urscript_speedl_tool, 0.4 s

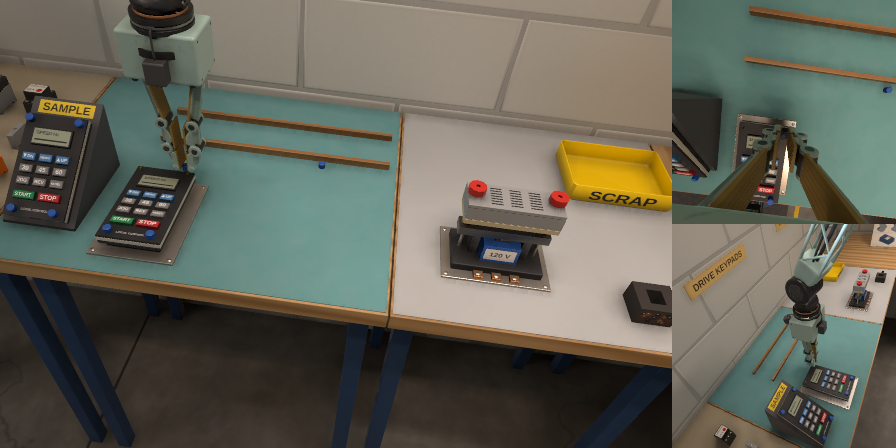R -226 587 753, 0 100 0, 99 0 -12, 12. Camera 669, 5 70 71, 100 -6 0

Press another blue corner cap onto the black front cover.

speedl(in_tool([0.000, 0.001, 0.019, 0.00, 0.00, 0.00]), a=5)
rq_move(254)
